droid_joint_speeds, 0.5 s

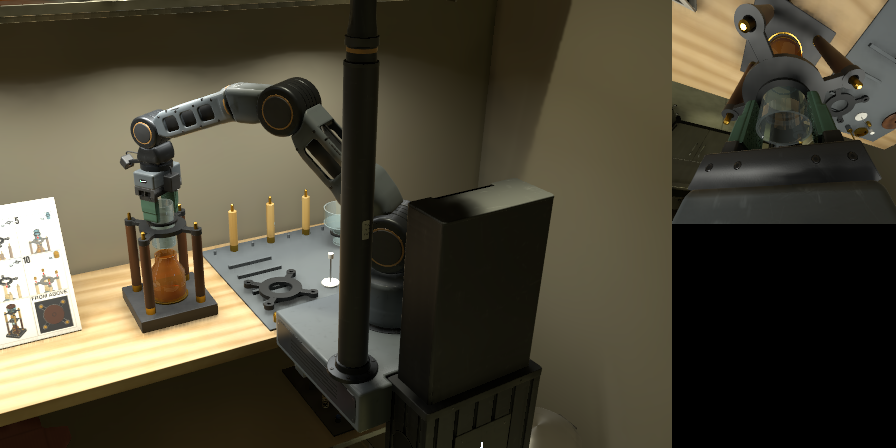R joints -34 39 73 0 68 0, 520 305 245, 0 0 -100, 55 -83 0, 53. Torso joints 588. Base. Camera -929 735 880, 78 -47 -41, -51 -86 2

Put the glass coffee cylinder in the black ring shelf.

[0.00, 0.02, 0.02, 0.00, -0.04, -0.02, 0.50, 0.000, 0.000, 0.000, 0.000]
